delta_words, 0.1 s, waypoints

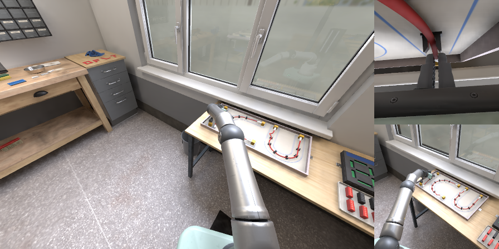R 278 628 853, 51 55 66, -79 0 61, 5. Base. Camera 658, 0 67 74, 100 0 0

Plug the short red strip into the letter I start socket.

R close 4 B500500500
